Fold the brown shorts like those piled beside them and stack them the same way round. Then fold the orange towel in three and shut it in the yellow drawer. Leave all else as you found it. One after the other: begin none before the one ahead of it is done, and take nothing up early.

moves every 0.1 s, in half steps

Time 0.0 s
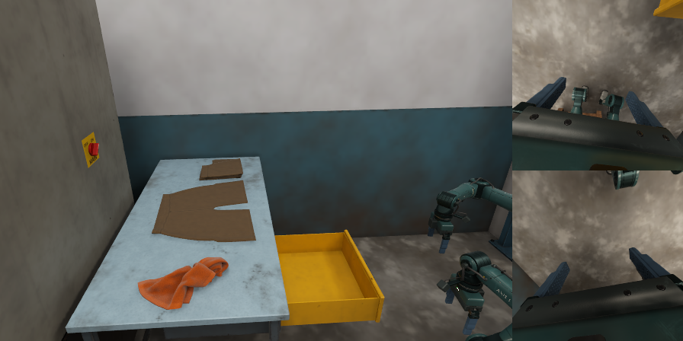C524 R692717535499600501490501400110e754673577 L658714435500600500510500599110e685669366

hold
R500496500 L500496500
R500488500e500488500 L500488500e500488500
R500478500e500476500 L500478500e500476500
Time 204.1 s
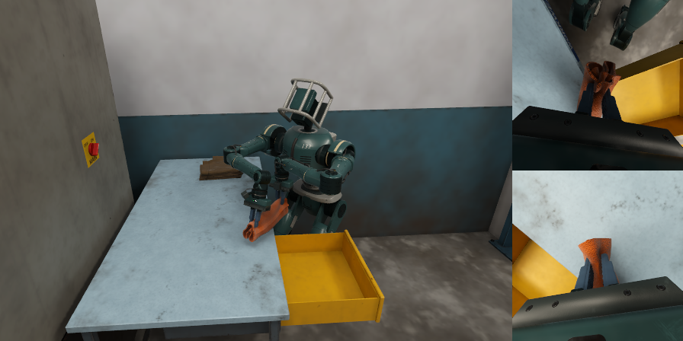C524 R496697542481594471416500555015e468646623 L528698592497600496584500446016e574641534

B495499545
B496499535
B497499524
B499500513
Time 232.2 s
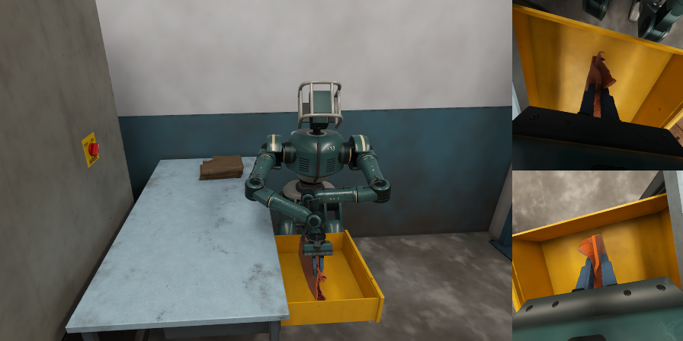C524 R557723494502593462400500495013e496660558 L555724552501600496600499505012e628659549

hold
hold
hold
hold
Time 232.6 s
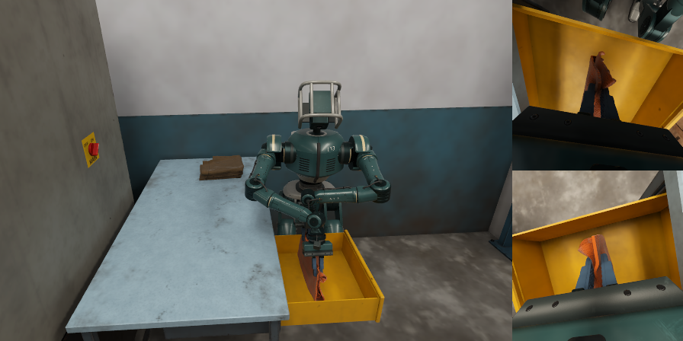C524 R557723494502593462400500495013e496660558 L555724552501600496600499505012e628659549

hold
hold
hold
hold
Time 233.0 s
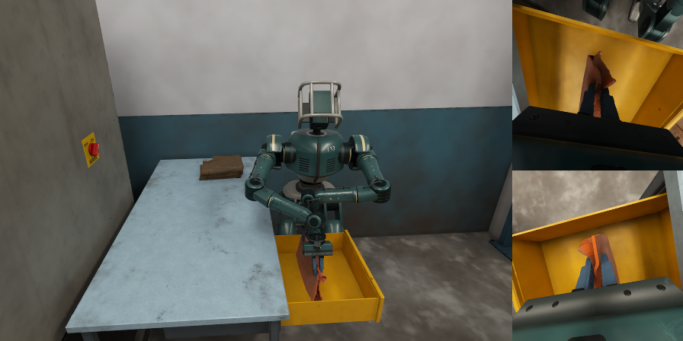C524 R557723494502593462400500495013e496660558 L555724552501600496600499505012e628659549

hold
hold
hold
hold
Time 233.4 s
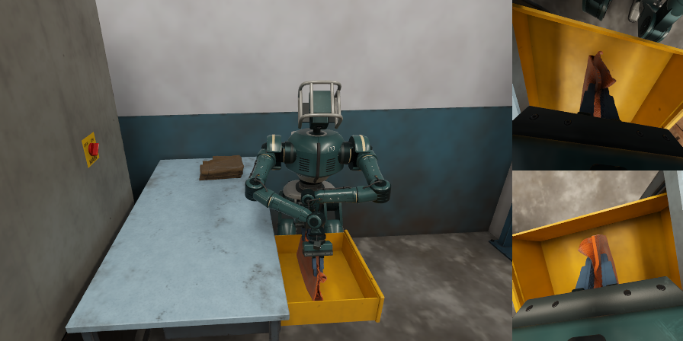C524 R557723494502593462400500495013e496660558 L555724552501600496600499505012e628659549

hold
hold
hold
hold
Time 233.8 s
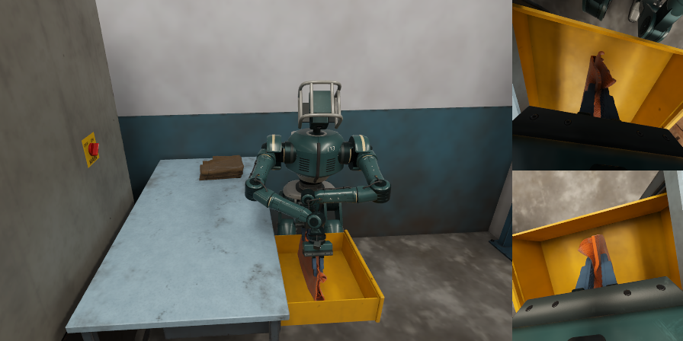C524 R557723494502593462400500495013e496660558 L555724552501600496600499505012e628659549

hold
hold
hold
hold
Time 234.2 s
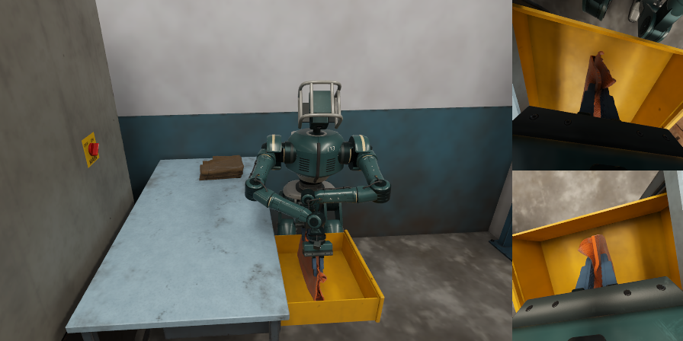C524 R557723494502593462400500495013e496660558 L555724552501600496600499505012e628659549

hold
hold
hold
R488500499 L486500499
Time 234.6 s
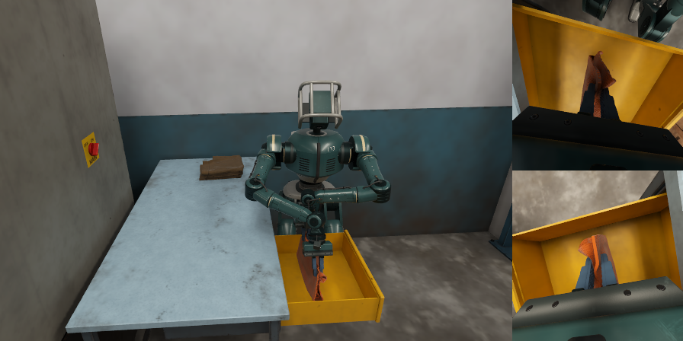C524 R557723494502593462400500495013e496660558 L555724552501600496600499505012e628659549

R474502497 L472500498
R464502498 L462502498
R462506498 L462504500498498500500
R472516498500498500500 L470514500
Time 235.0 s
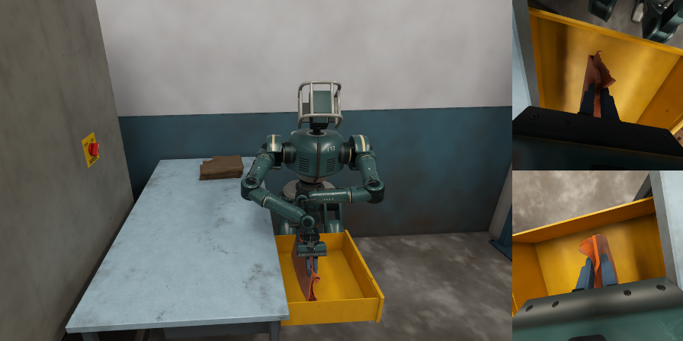C524 R550723493502593462400500495013e491660560 L548724551501600495600499505012e621660550

R484528499 L482528499
R496534498 L496536500500500502500
R508536500500500502500 L508536502500500504500
R524532501500500504500 L522532503500500504500e528510498
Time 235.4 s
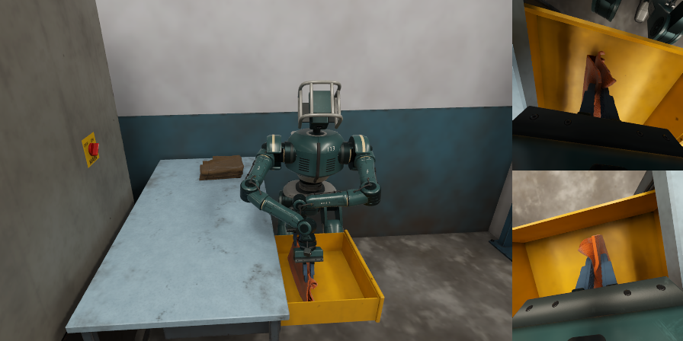C524 R549731493502593463400499494013e492664560 L546731551500600495600501506012e620664551

R534528502500500504500 L532530502500500506500
R536528504498500504500 L536528502500500506500
R536528502498500504500 L536528502500500504500
R534526502500500504500 L534524502500500504500
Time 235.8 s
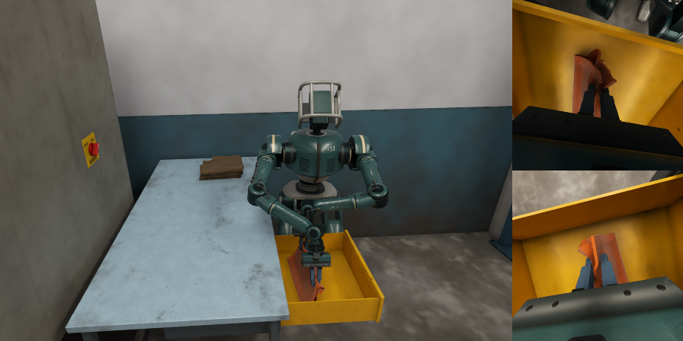C524 R557737493498593462400496494013e500667559 L554738552496600495600505505012e629666551

R534524502500500506500 L534524502500500504500
R534524502498500506500 L536526502498500504500
R534524502498500506500 L534526502500500506500
R534526502 L532526502500500506500
